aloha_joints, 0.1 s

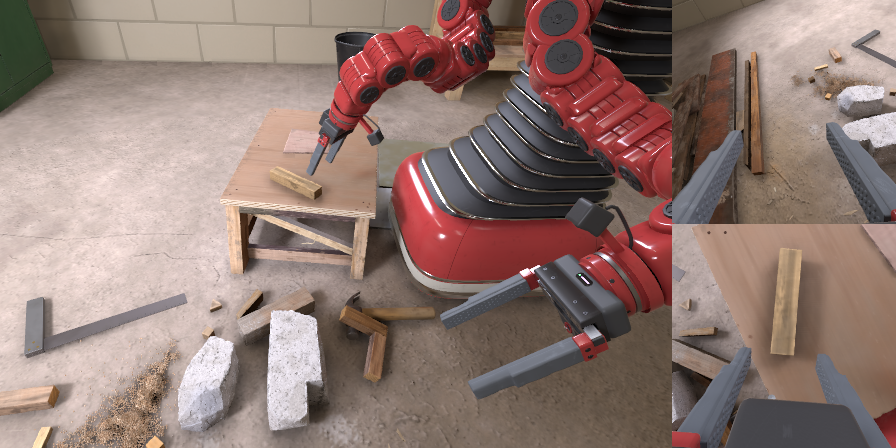R joints -24 8 -25 22 -71 -34 62, 500 69 346, 29 -26 -92, -66 -75 0, 62. L joints 57 10 27 18 -81 28 -77, 388 654 474, 84 7 -54, -4 -98 -19, 80. Torso joints 244. Camera 559 871 823, -10 -77 -63, -99 9 5
[0.999, 0.177, 0.468, 0.306, -1.406, 0.481, -1.345, 1.00, -0.425, 0.135, -0.443, 0.381, -1.247, -0.590, 1.076, 0.77, 0.244]

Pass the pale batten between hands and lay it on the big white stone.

[0.999, 0.177, 0.468, 0.306, -1.406, 0.481, -1.344, 1.00, -0.365, 0.127, -0.428, 0.359, -1.193, -0.565, 1.114, 0.77, 0.243]
